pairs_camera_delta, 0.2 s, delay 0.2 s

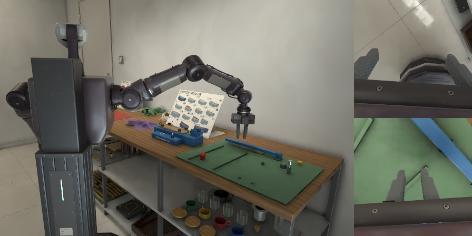R 338 96 1238, -3 97 23, 100 3 1, 24. L -650 217 1564, -2 97 23, 100 0 7, 110. Base. Camera 1237, 2 -97 -23

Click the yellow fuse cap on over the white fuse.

R: position x=+50 y=+17 z=-17 rotation rx=+0.0 ry=+0.1 rz=-0.3 | L: position x=+0 y=+0 z=+0 rotation rx=+0.1 ry=+0.0 rz=+0.0
